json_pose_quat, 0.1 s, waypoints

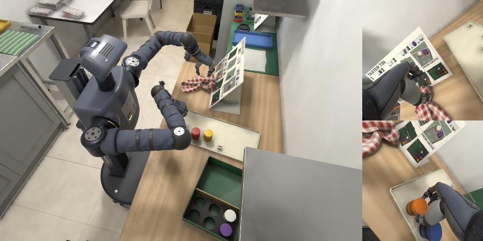R 344 123 63, 2 -7 -100, 97 24 0, 27, tips 15 17 124, 15 75 125, 6 43 67, -10 40 59, -21 40 53. L 450 330 205, 0 0 -100, -100 0 0, 40, tips 15 -19 124, 21 -74 125, 4 -75 125, -12 -75 122, -28 -77 109. Base. Camera 470 -594 1002, -10 58 -81, 99 16 0
{"right": {"position": [0.344, 0.123, 0.063], "rotation": [0.029, 0.617, 0.787, -0.023], "gripper": 0.027, "thumb": [0.015, 0.017, 0.124], "index": [0.015, 0.075, 0.125], "middle": [0.006, 0.043, 0.067], "ring": [-0.010, 0.040, 0.059], "little": [-0.021, 0.040, 0.053]}, "left": {"position": [0.450, 0.330, 0.205], "rotation": [0.000, 0.707, -0.707, 0.000], "gripper": 0.040, "thumb": [0.015, -0.019, 0.124], "index": [0.021, -0.074, 0.125], "middle": [0.004, -0.075, 0.125], "ring": [-0.012, -0.075, 0.122], "little": [-0.028, -0.077, 0.109]}, "base": [0.000, 0.000, 0.000]}

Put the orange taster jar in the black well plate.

{"right": {"position": [0.344, 0.123, 0.065], "gripper": 0.012, "thumb": [0.015, 0.030, 0.122], "index": [0.016, 0.062, 0.124], "middle": [0.006, 0.043, 0.064], "ring": [-0.010, 0.041, 0.057], "little": [-0.021, 0.041, 0.051]}, "left": {"gripper": 0.039, "index": [0.021, -0.075, 0.125], "middle": [0.004, -0.074, 0.125], "little": [-0.027, -0.077, 0.109]}}
